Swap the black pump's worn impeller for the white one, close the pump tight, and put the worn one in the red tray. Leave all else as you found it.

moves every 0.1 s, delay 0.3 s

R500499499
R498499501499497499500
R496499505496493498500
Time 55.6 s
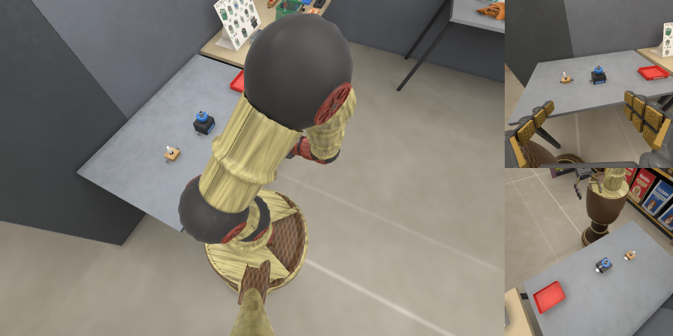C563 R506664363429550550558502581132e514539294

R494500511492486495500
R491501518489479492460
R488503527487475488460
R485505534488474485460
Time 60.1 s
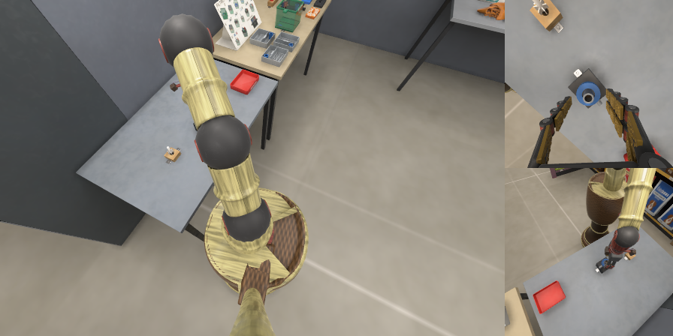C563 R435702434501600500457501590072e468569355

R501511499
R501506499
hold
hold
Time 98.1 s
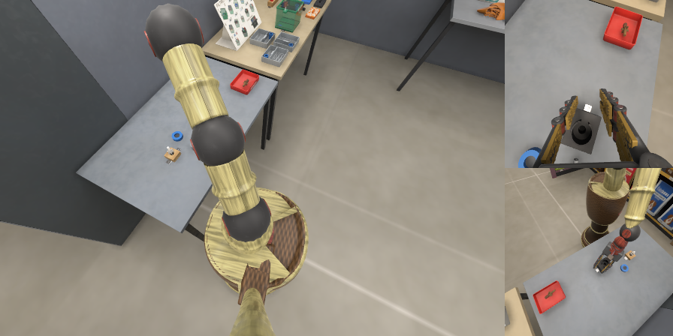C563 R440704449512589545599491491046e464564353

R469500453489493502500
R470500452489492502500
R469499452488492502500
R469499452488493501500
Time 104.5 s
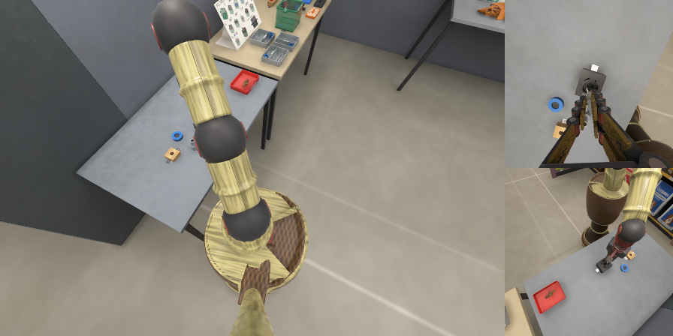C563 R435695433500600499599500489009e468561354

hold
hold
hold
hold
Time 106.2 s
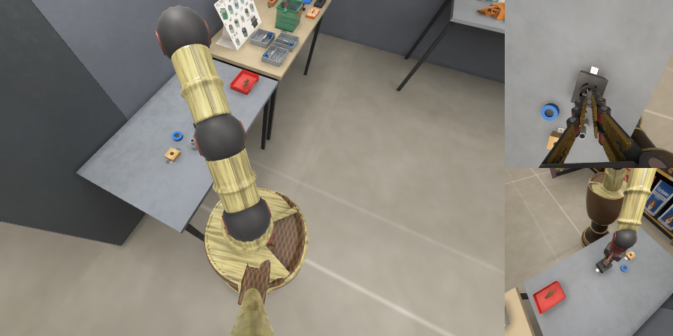C563 R435705434500600500599500489009e466567359

R501503499
R501502499
R501502499
R501502498
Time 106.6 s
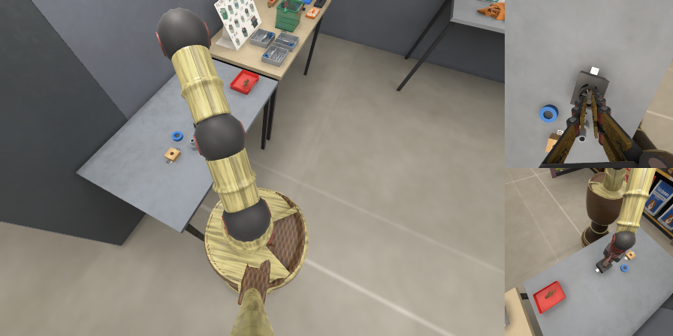C563 R435707434500600500599500489009e466569360

hold
hold
R500499499500500500519
hold
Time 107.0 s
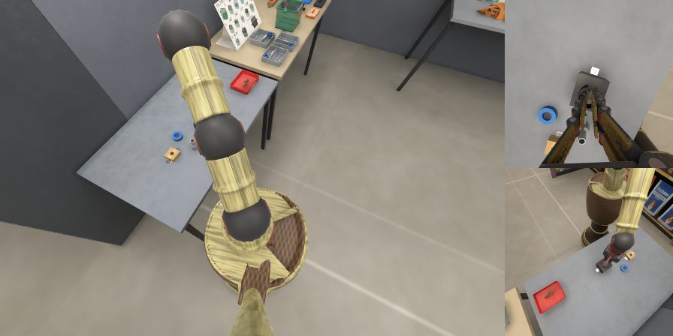C563 R435710434500600500599500489009e466569360

hold
hold
R501498499
hold
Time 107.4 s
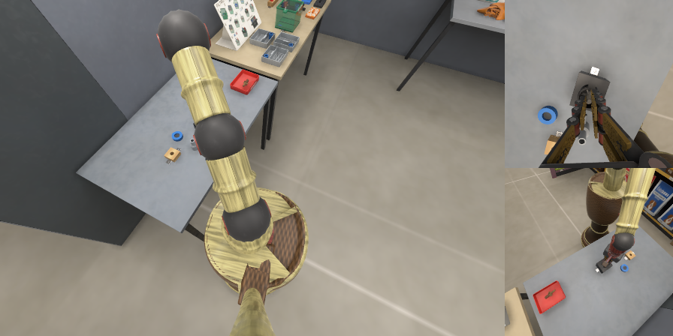C563 R435710434500600500599500489009e465570361

hold
hold
R501497499
R501490499
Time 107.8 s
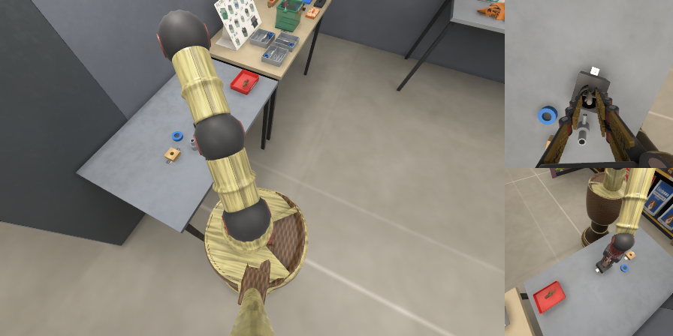C563 R435710434500600500599500489028e466570360

R500482497
R499477492
R498479487500500500540
R497484484503500500540
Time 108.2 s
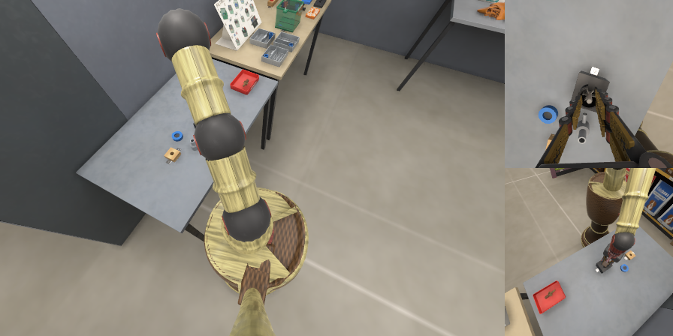C563 R435708434500600500599500489028e466569360

R497491482507499500540
R497494479512498499540
R496495476515497499540
R496496474517497499540
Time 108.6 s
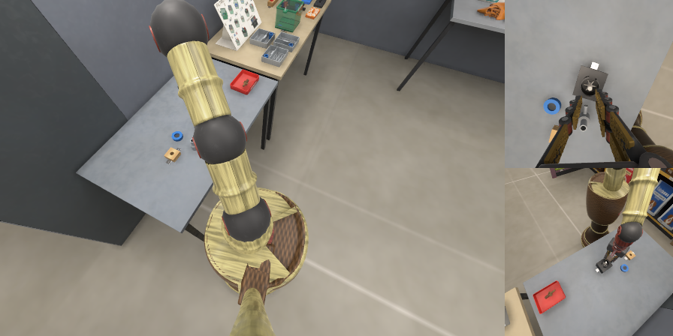C563 R434700428500600504599500490028e467562354

R495497474517497499500
R495498477515497499500
R495498479514498500500
R496498480513498500500
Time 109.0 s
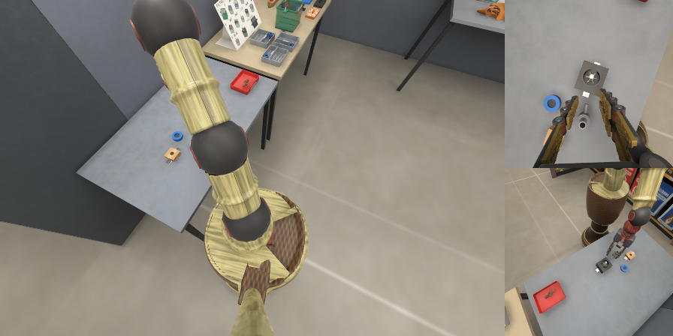C563 R432699419501596527600501494048e466553342

R496498479513498500500
R496498479514498499500
R495500477515497499500
R494503475516497500500
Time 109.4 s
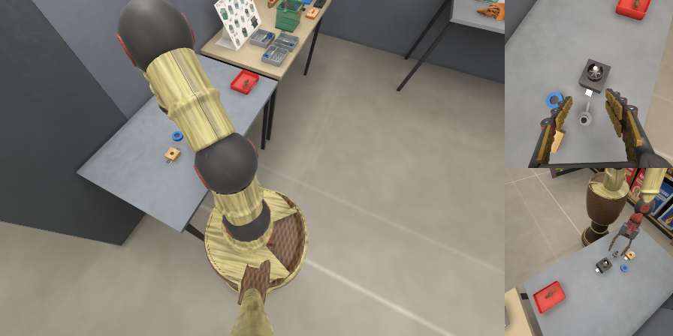C563 R430699410500589546600501498070e466551330

R495506477515497500500
R496508481513497500500e497518485
R497513485509498500500
R497523485
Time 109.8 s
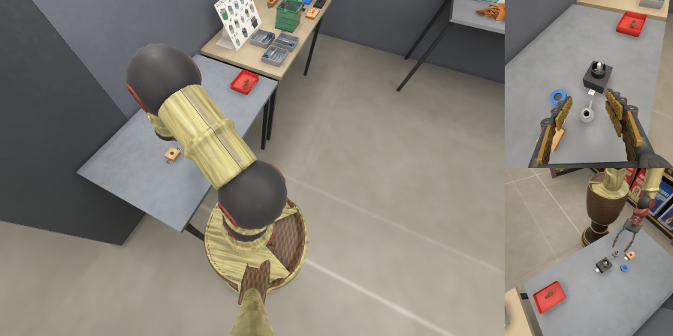C563 R427700401498576565600500503069e469559315

R497525488
R500522492
R501513496500500501500
R502505498
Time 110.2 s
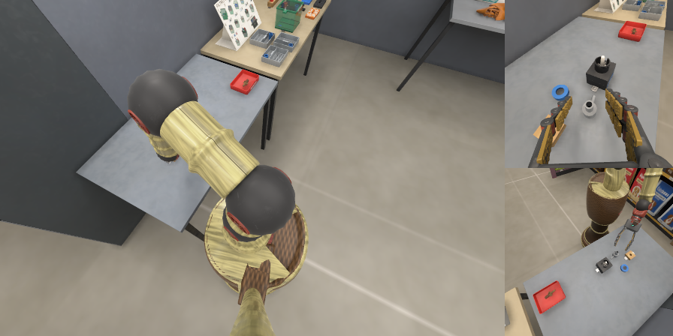C563 R425708394497569572600499505069e466567311

R501500499
R501499499
hold
R501501501500500500471
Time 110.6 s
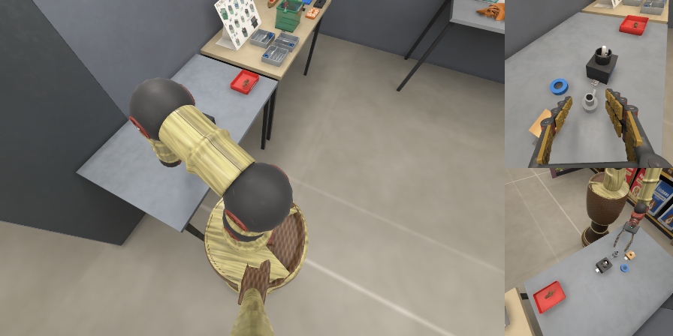C563 R425713393496569572600500505070e464571312

R501506503
R501511506
R501513508
R501512508
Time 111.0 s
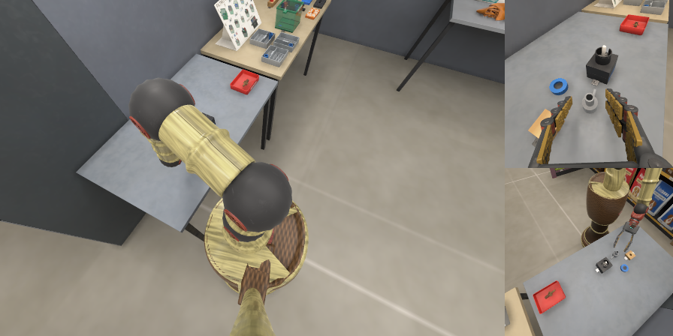C563 R425714394496569572600500505069e464572312

R501510506
R500506504
R501502501
hold
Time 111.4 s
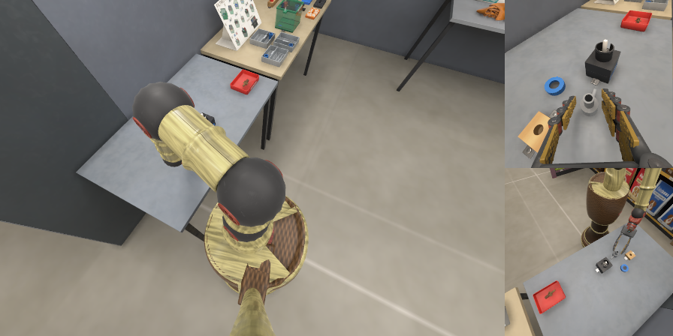C563 R425720397497569572600500505049e462577316

hold
R501498499500500500460
hold
R500498499
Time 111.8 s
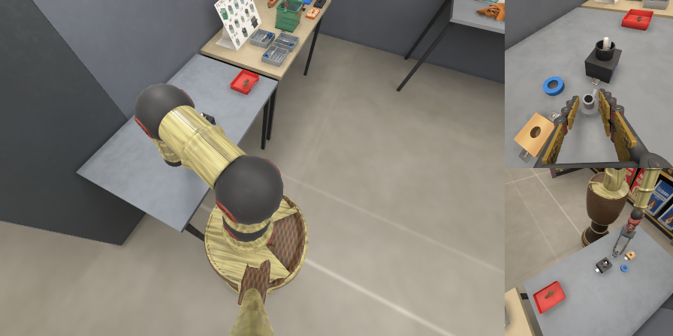C563 R425722398496569572600500505040e461579317

hold
hold
hold
hold
hold
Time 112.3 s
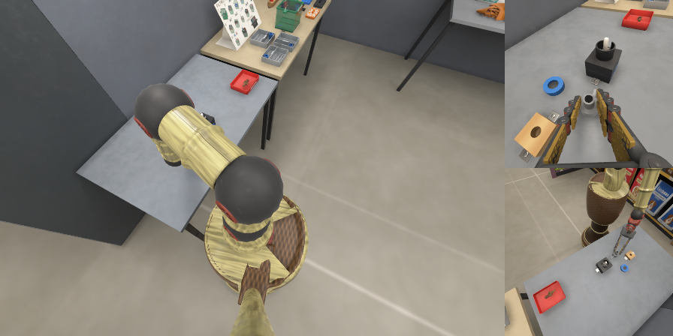C563 R425722398497569572600500505029e461579317

hold
hold
hold
hold
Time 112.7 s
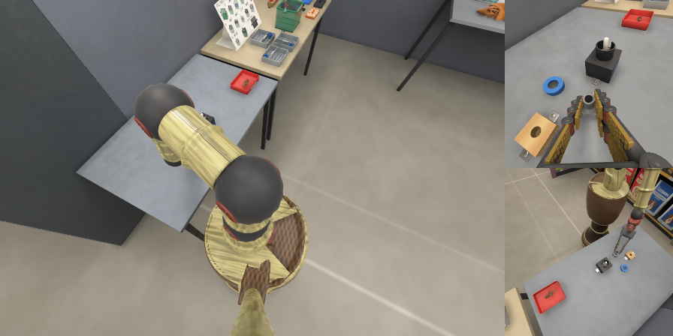C563 R425722398497569572600500505022e461579317

R501490499
R501479499
R501465499
R502455499
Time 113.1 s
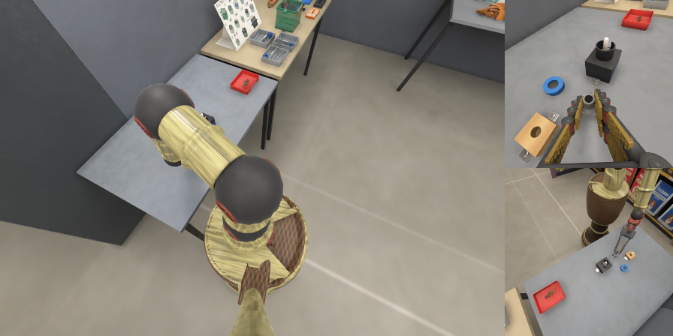C563 R425721398497569572600500505022e461579317

R502449502
R503450507
R506457517500502499500
R509467526500504499500
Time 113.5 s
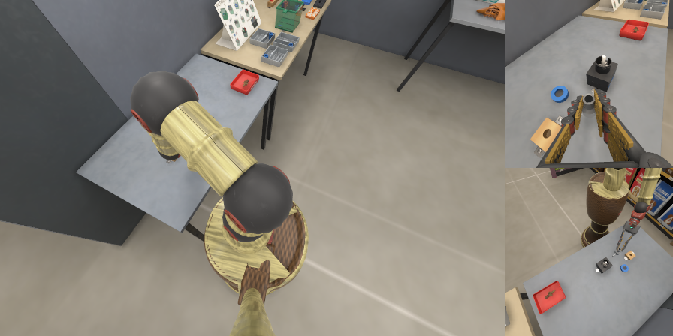C563 R425708398496569572600500505022e466569312

R512479537500506500500
R514488545500508500500
R515496549500509500500
R514502547501509500500
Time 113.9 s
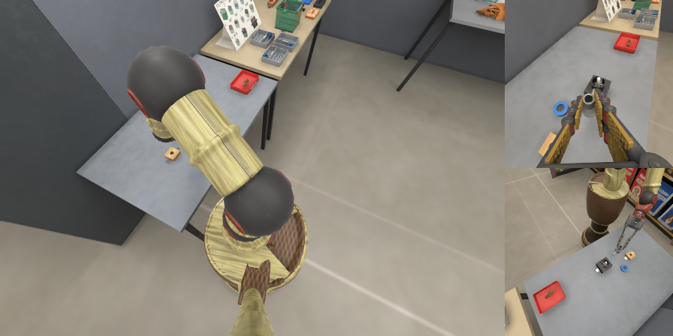C563 R427690405498569572600500503022e471557311

R512508536
R508513522501502500500
R505515509
R502515501
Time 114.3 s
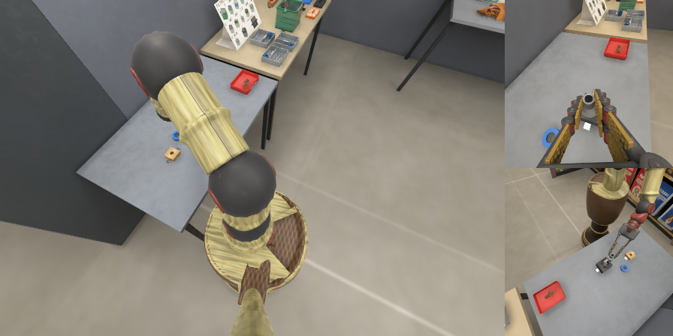C563 R433690427508570571599500489022e468559322

R500509498
R500503498
hold
hold
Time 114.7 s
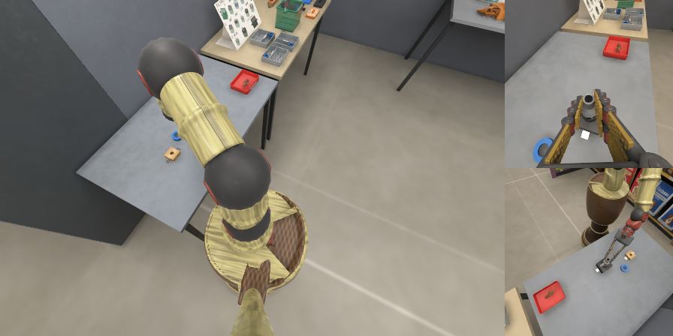C563 R435697431509570571599500488022e466565328

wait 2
R501500499
R501503499
R501504499
R501503499
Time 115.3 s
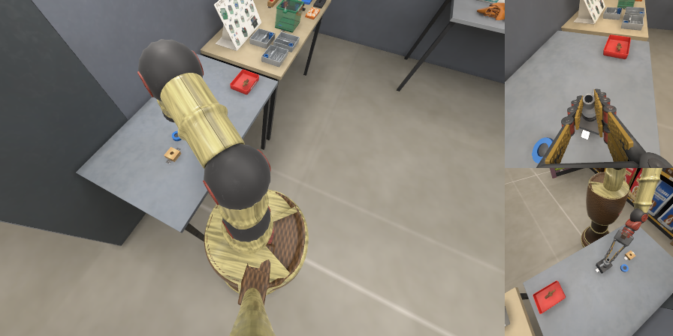C563 R435697432509570571599500488022e466566329

R501503499
R501503498
R501503499
R501503499
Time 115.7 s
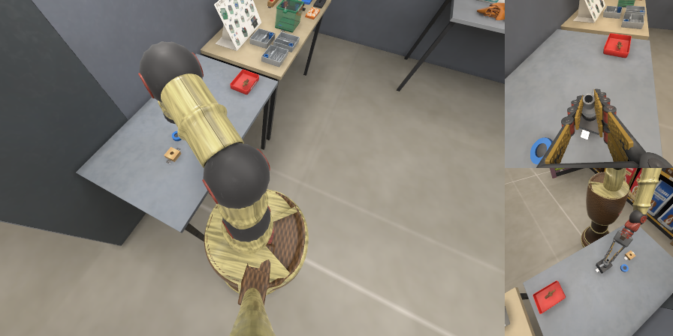C563 R435700432509570571599500488022e466567329

R501504499
R501504498
R501504498
R501503499
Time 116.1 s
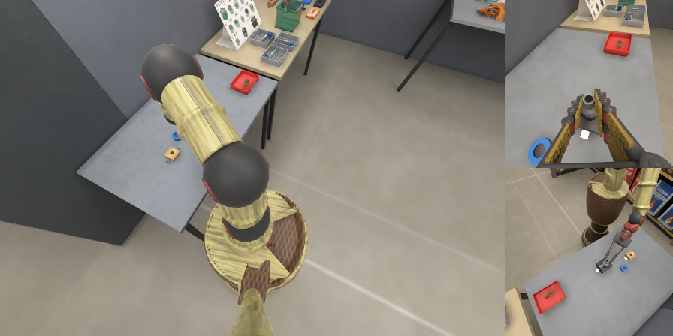C563 R435701432509570571599500488022e465569330

R501503499
R501503499
R500504499
R501503498
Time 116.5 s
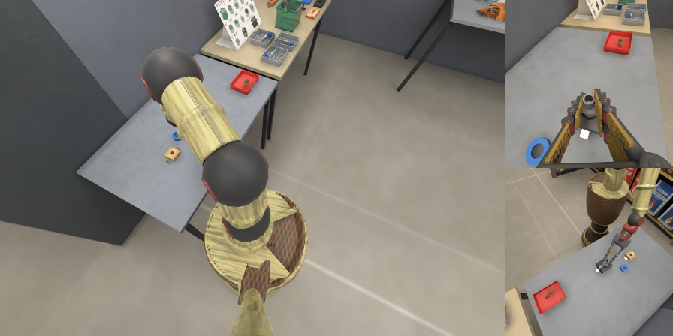C563 R435704432508570571599500488022e465570331

R501501498
hold
hold
R501499499500500500520
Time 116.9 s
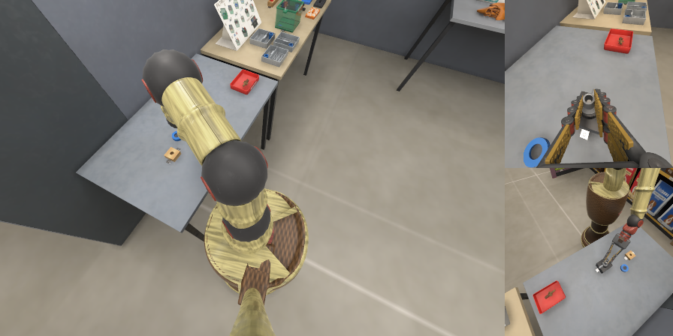C563 R435706432508569571599500488022e464572332

hold
hold
hold
hold
hold
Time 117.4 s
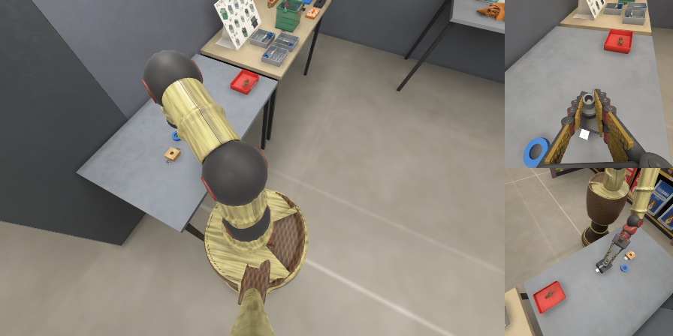C563 R435706432508569572599500488022e464572332

hold
hold
R501494499
R501486499
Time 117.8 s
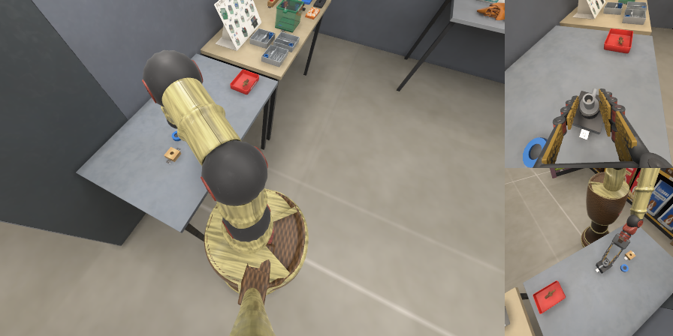C563 R435707432509569571599500488042e464572332

R497479497
R491478494
R486481494498499499540
R485489494495497499540
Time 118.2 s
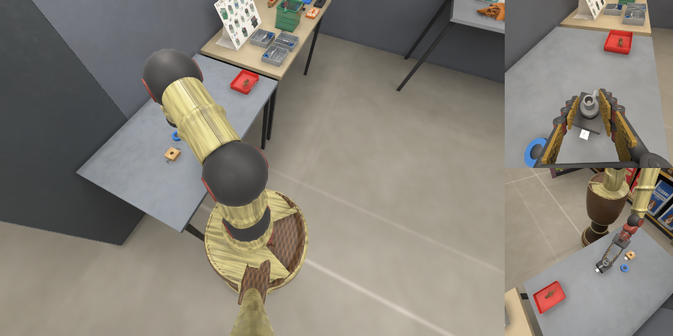C563 R435705432508569571599500488042e465571331

R485495494490495499540
R484497492486493498540
R481496492484492498540
R480498491483491499540
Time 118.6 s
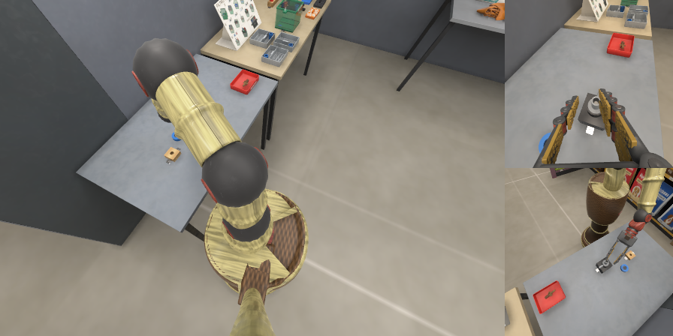C563 R430697430508571570599499490042e464565329

R480499491483491499538
R481499491484491499500
R480499491484491499500
R480500490483491498500
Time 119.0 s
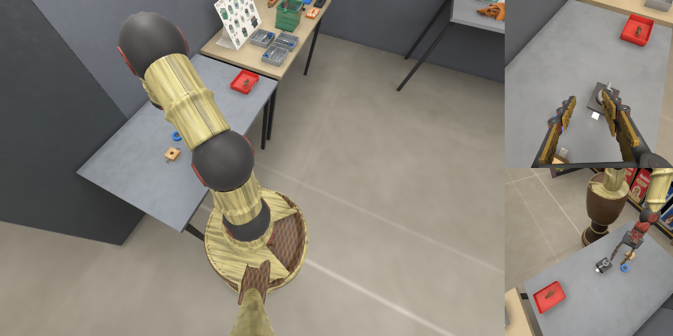C563 R421696426503585552600495502058e460557335

R479502489482491498500
R479504490482491499500
R480505491483491500500
R484507492485492500500
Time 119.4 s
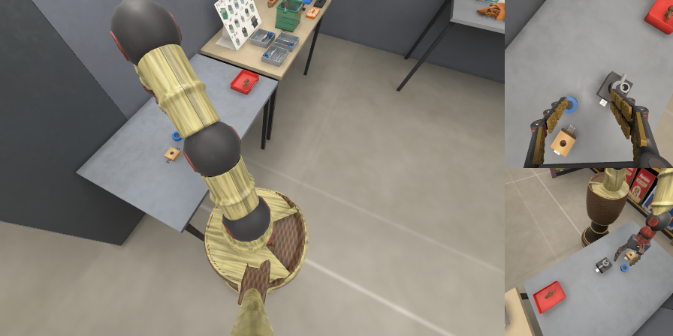C563 R413697423500595531599494516088e457556340

R486510492488493499500
R487516492493496500500
R487524494
R491535496
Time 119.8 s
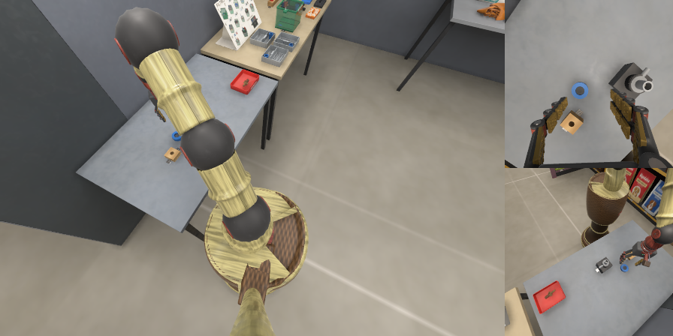C563 R404700419500600507596498529088e452563347

R496539497500500500500
R499533498
R500519499
R502506499
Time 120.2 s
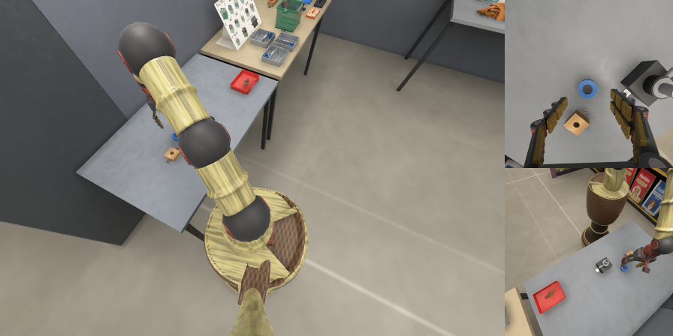C563 R399709417500600500594500533088e447572352

R502499498
hold
hold
R500506499500500500485
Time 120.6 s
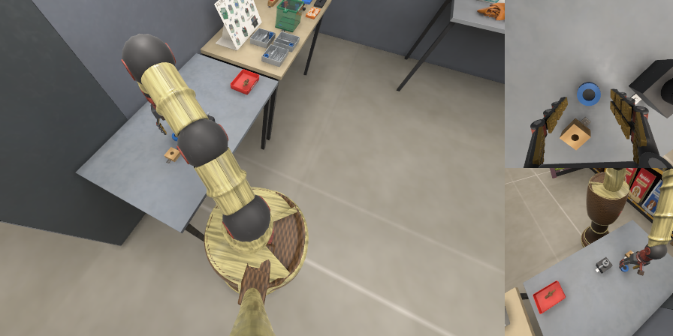C563 R399721417501600500594499533088e445578355

R500513499
R501517499
R501516499500500501500
R501515498
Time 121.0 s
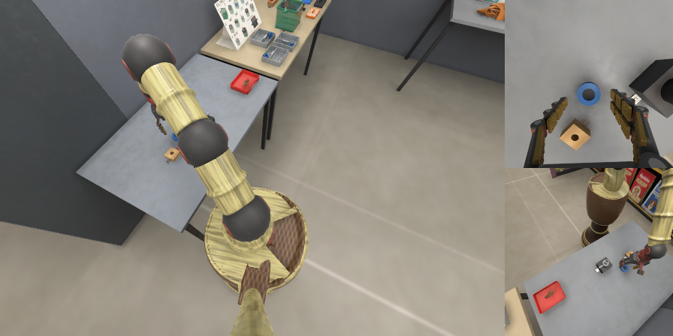C563 R398722417500600500594500533088e444579355

R501512499
R501506499
hold
hold
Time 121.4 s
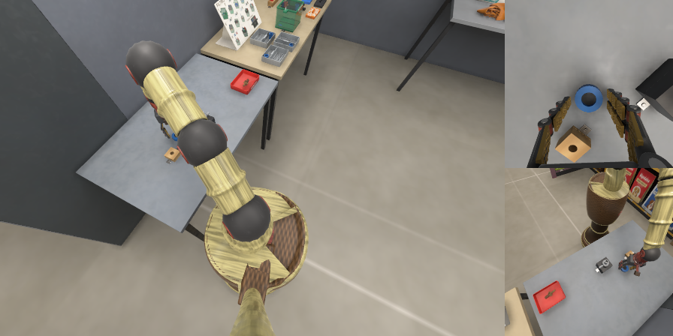C563 R399730416500600499594500533073e443584358

R501498498500500500477
hold
hold
hold
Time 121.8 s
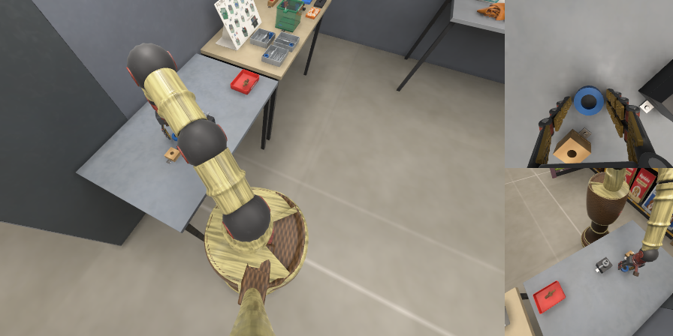C563 R399732417500600500594500533073e442585358

hold
hold
hold
hold
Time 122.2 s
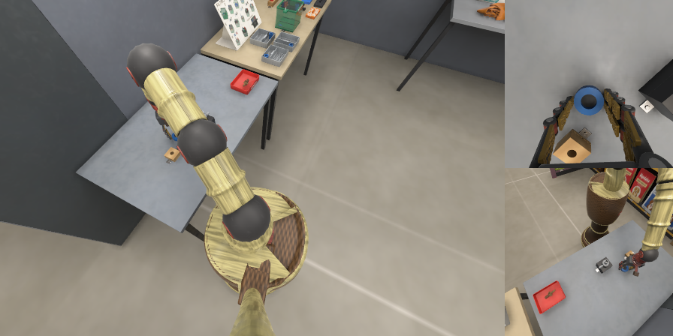C563 R399732416500600500594500533064e442585358

hold
R501498499500500500490
hold
hold
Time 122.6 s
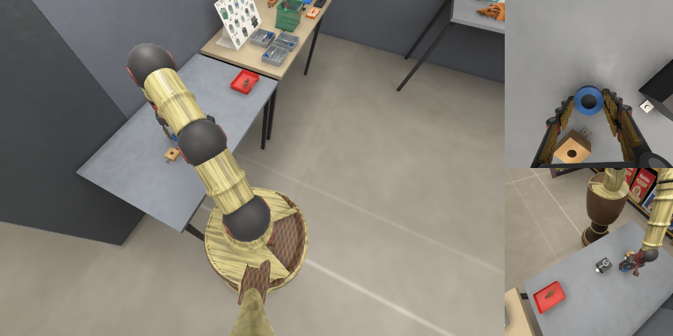C563 R399732416500600500594500533057e442585358

hold
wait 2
R500489499
R500478499
R501463499
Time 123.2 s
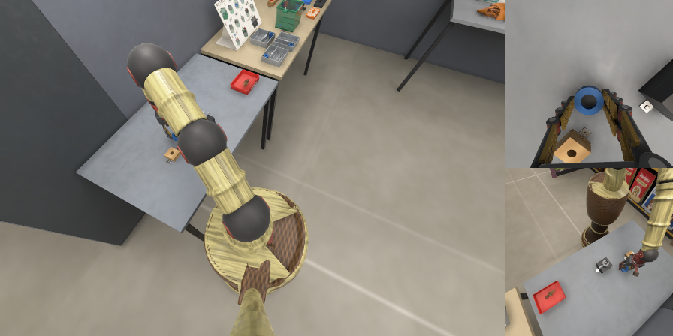C563 R399732416500600499594500533057e442585358

R502453499
R503446500
R506446501
R513453505500501500500
